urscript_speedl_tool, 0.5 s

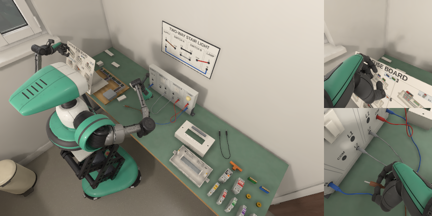R -95 1058 919, -12 81 57, 75 45 -49, 1, tips 18 34 106, 20 56 108, 6 45 62, -10 43 56, -22 42 51. L -676 802 1100, 57 78 25, 21 16 -96, 13, tips 17 -27 106, 17 -67 107, 7 -43 74, -10 -40 66, -22 -39 60. Base. Camera 1146, 2 80 59, 100 -2 0

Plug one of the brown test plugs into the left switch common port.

speedl(in_tool([0.099, 0.047, 0.047, -0.02, 0.16, 0.31]), a=5) # right
rq_move(255) # right
set_thumb([0.000, 0.004, -0.002]) # right
set_index([-0.001, -0.004, 0.000]) # right
set_middle([0.000, 0.000, 0.000]) # right
set_ring([0.000, 0.000, 0.000]) # right
set_little([0.000, 0.000, 0.000]) # right
speedl(in_tool([0.000, 0.000, 0.000, 0.00, 0.00, 0.00]), a=5) # left
rq_move(220) # left
set_thumb([0.000, 0.000, 0.000]) # left
set_index([0.000, 0.000, 0.000]) # left
set_middle([0.000, 0.000, 0.000]) # left
set_ring([0.000, 0.000, 0.000]) # left
set_little([0.000, 0.000, 0.000]) # left
set_base([0.000, 0.000, 0.000])
